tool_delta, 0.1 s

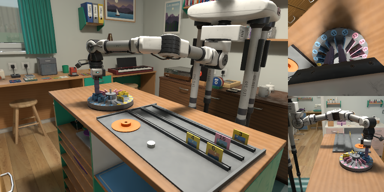R -240 257 929, -1 100 0, -35 -1 94, 14. Base. Camera 336, 1 29 96, 100 -2 0

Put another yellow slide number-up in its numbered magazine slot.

R487469475500500504500 B500500500
